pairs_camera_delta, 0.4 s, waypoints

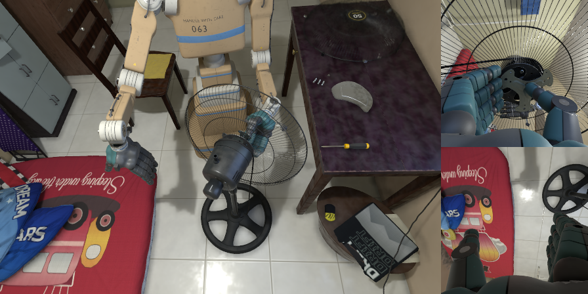R -383 96 1065, -7 57 82, 99 10 2, 156, tips 0 -96 181, 43 93 184, 14 93 184, -14 93 184, -43 93 184. L 114 -17 1033, -48 66 -58, -6 -69 -72, 51, tips 0 38 178, 43 -39 182, 14 -39 182, -14 -39 182, -43 -39 182. Camera 1695, -9 -51 -86

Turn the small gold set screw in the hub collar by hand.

R: position x=+0 y=+1 z=+1 rotation rx=+0.1 ry=+0.0 rz=+0.0 | L: position x=-1 y=+4 z=+2 rotation rx=-2.7 ry=-0.3 rz=+0.7 grip=-22 thumb thumb_x=+0 thumb_y=-7 thumb_z=+1 index index_x=+0 index_y=+5 index_z=+1 middle middle_x=+0 middle_y=+5 middle_z=+1 ring ring_x=+0 ring_y=+5 ring_z=+1 little little_x=+0 little_y=+5 little_z=+1
